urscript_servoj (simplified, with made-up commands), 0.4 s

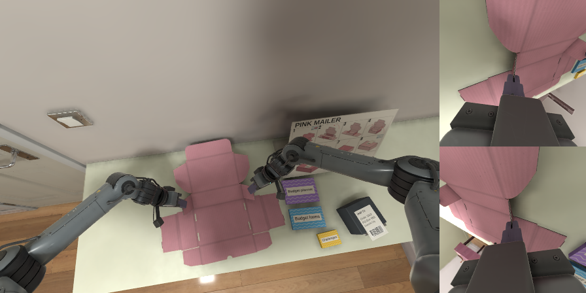R joints 44 46 -87 87 -51 0 104, 344 -177 70, -18 44 -88, 24 -85 -48, 2. L joints 37 38 -76 85 -57 -8 104, 345 114 70, -18 -45 -88, -24 -84 48, 2. Torso joints 719. Base. Head -12 68. Camera 216 -12 928, 37 -8 -92, -21 -98 0
right: servoj([0.7734, 0.7977, -1.5161, 1.5194, -0.8909, -0.0019, 1.8134])
right: rq_move(251)
left: servoj([0.6526, 0.6631, -1.3235, 1.4909, -0.9913, -0.1472, 1.8157])
left: rq_move(251)
set_torso([0.719])
set_base([0.000, 0.000, 0.0000])
set_head([-0.2082, 1.1789])

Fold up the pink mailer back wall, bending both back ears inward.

right: servoj([0.6064, 0.9467, -1.5273, 1.6078, -0.4684, 0.1184, 1.3173])
right: rq_move(255)
left: servoj([0.4752, 0.8815, -1.3300, 1.6069, -0.5678, 0.0328, 1.2664])
left: rq_move(255)
